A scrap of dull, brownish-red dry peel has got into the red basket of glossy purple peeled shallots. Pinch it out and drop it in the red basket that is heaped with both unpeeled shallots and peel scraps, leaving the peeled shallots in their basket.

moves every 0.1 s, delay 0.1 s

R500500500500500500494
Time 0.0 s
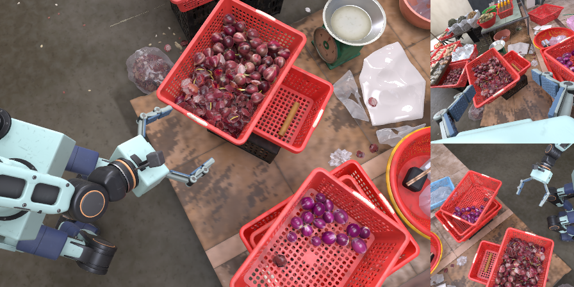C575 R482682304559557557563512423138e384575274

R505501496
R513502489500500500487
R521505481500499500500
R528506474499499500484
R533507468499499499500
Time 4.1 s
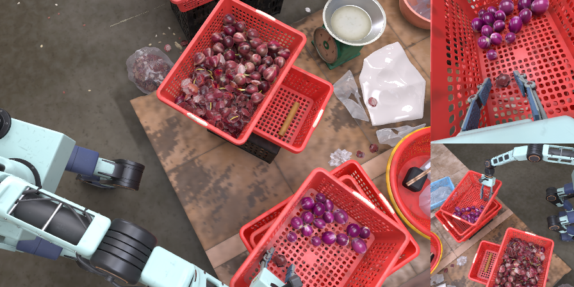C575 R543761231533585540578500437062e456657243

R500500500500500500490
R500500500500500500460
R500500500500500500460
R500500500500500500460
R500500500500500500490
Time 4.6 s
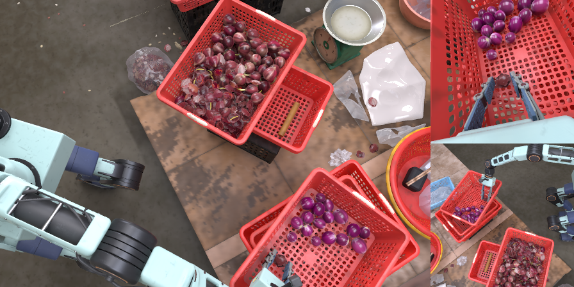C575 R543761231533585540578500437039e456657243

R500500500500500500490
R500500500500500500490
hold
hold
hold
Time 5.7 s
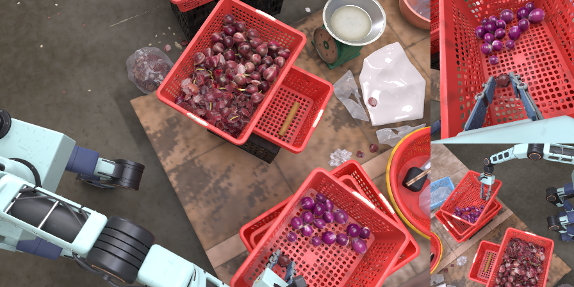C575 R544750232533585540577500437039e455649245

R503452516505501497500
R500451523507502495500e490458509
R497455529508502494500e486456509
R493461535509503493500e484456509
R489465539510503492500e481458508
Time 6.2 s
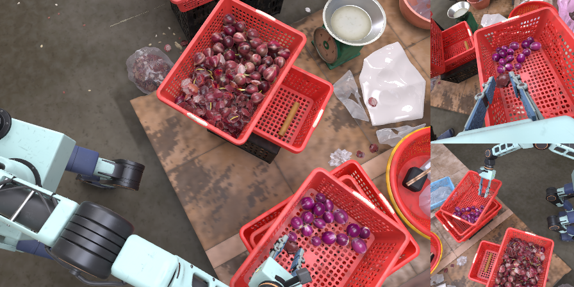C575 R543725245543576548575500433039e449626250

R485472544510503492500
R483478546509503492500
R481484548508503493500
R479489549507503494500
R478494548505504496500
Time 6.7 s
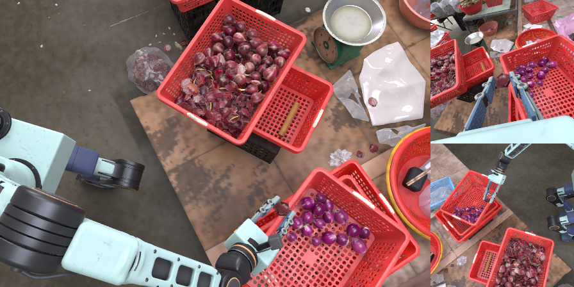C575 R534714270557561555570499428039e438608253

R478497549503504498500
R477500550501504500500e490483520
R477503549500504500500e492485523
R476505548500504500500e494489523
R476507547500504500500e496492525
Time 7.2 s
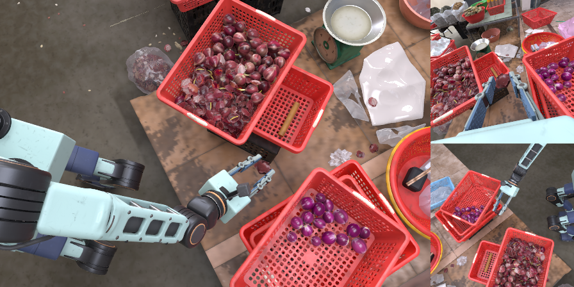C575 R522715297563558552563500423039e433599263

R477509546500503501500e499495528
R477511546500504501500e500498531
R476513546500504500500
R477515545500504500500
R477517545500503500500
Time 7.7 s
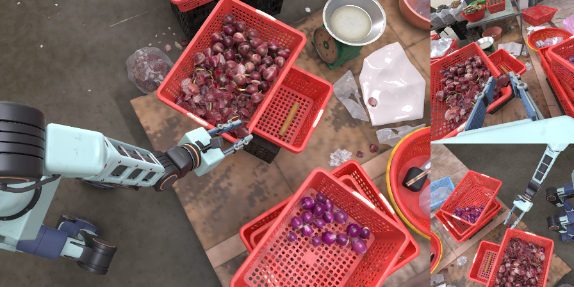C575 R509721322566558547558500418039e433598281

R478517543500503500500
R484513532e501508535
R488511521500502500500e495507542
R491510517e485508557
R492509516500501500500e475512570
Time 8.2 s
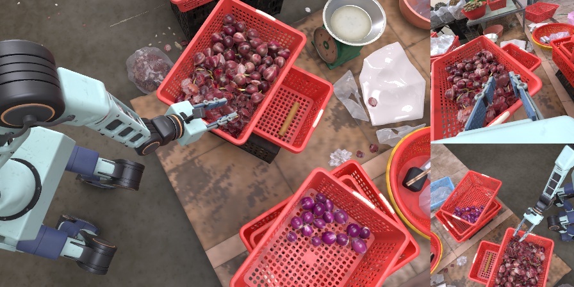C575 R501729338568558545555500417039e431603305

R493508516500502500500e467518576
R492508517e459527579
R492510517e449540582
R492512518499501499500e439555581
R493511518e432569574
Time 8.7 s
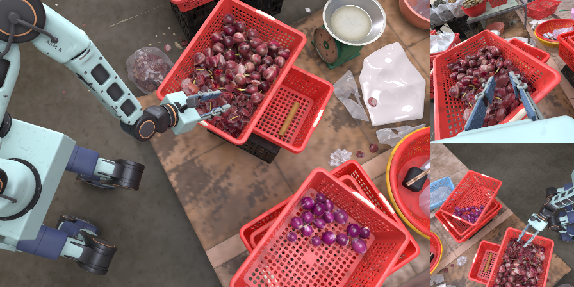C575 R496734347568559544554501416039e409621346

R494510516e430580560
R495508514e437580542
R498503509501501498500e462549520
Re486519506
hold
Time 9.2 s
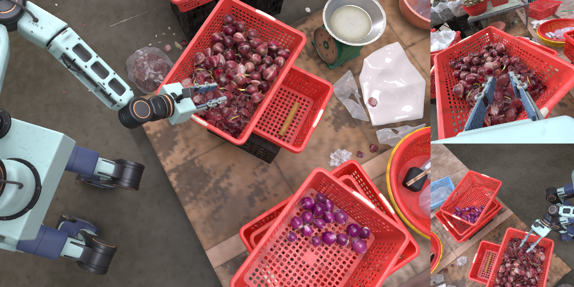C575 R494737353569558544553500415039e384650365

hold
hold
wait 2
R500501499e499502501
Re499502501
hold
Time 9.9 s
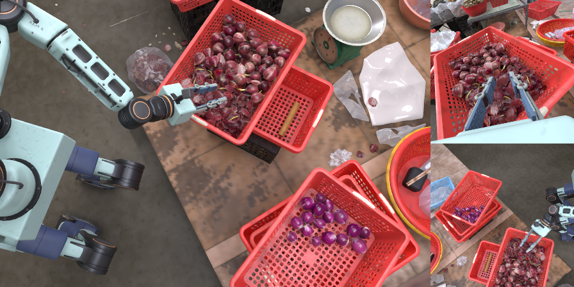C575 R494738353569558544553500415039e385651365

hold
R500500500500500500527
hold
hold
hold
hold
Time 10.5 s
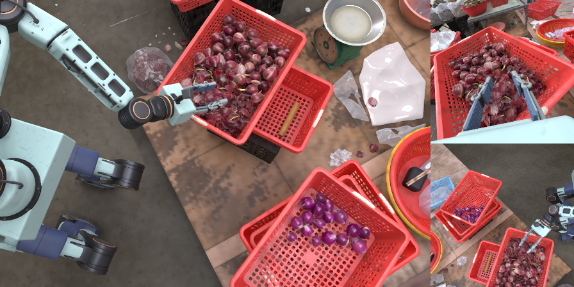C575 R494738353569558544553500415064e385651365

hold
R498497499500500500510
R493488496
R488477492500500500529e490480497
R482466489e486464493
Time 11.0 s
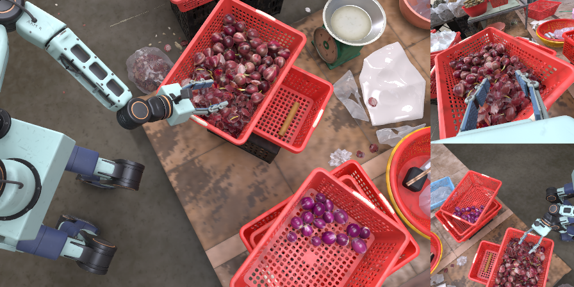C575 R492734352569558543553500415079e382646364

R478462487500500501540e490444484
R477460487500500501540e495428472
R479461486500500500535e498423463
R482467489e499433459
R487476492e499449463
